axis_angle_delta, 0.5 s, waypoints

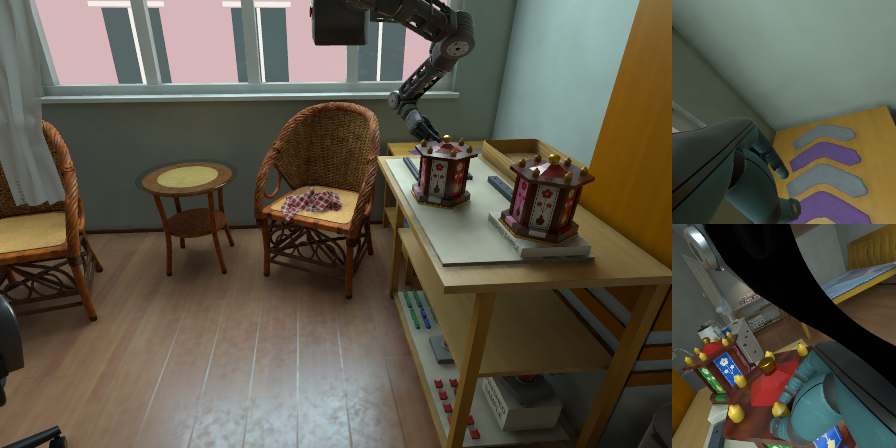R 330 -81 978, 74 -42 -53, -49 -87 1, 6, tips 14 33 124, 15 63 125, 7 45 64, -10 43 57. L 500 596 1147, 0 0 -100, -87 -50 0, 14, tips 15 -26 124, 15 -68 126, 6 -44 74, -10 -40 66. Base. Camera -122 -1437 1375, 7 88 -47, 100 -7 0

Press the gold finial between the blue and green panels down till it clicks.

right position: -0.9 0.4 1.3; rotation: 0.32 0.77 -0.55 0.4; gripper: 1.3; thumb: 0.0 -0.6 0.0; index: -0.1 0.3 0.0; middle: 0.0 -0.2 0.6; ring: 0.0 -0.2 0.6
left position: 0.0 0.0 0.0; gripper: 1.4; thumb: 0.0 0.1 0.0; index: 0.0 0.0 0.0; middle: 0.0 0.0 0.0; ring: 0.0 0.0 0.0
base: 0.0 0.0 0.0
